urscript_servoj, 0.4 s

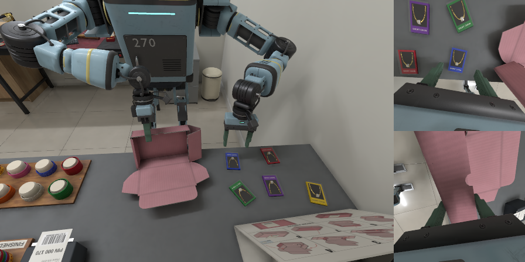R joints 104 19 -107 108 60 -74 1, 452 -32 893, 33 3 -94, 94 11 33, 64. L joints 76 55 -72 104 63 -76 40, 497 299 866, 21 -3 -98, -15 -99 0, 73. Torso joints 471. Base. Camera 941 86 1374, -71 9 -69, 10 99 3
servoj([1.8208, 0.3252, -1.8745, 1.8918, 1.0555, -1.2852, 0.0127]) # right
rq_move(107) # right
servoj([1.3193, 0.9647, -1.2601, 1.8171, 1.0941, -1.3219, 0.6921]) # left
rq_move(85) # left
set_torso([0.471])
set_base([0.000, 0.000, 0.0000])

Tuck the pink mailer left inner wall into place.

servoj([1.7608, 0.3151, -1.9985, 2.0593, 0.5681, -1.4143, 0.3445]) # right
rq_move(115) # right
servoj([1.3181, 0.9639, -1.2609, 1.8156, 1.0936, -1.3207, 0.6916]) # left
set_base([0.000, 0.000, 0.0001])
